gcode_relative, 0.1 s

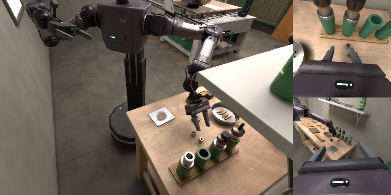R 425 -32 1275, 11 97 -22, 95 -4 31, 110. L 460 577 954, 48 49 -73, 72 -70 0, 50. Camera 966 447 1542, -70 -22 -68, -32 95 2

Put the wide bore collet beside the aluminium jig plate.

T1 G91 G1 X0.0 Y-0.1 Z0.0
T2 G91 G1 X9.2 Y-1.2 Z-4.3 A0.0 B0.0 C1.0 S49.9
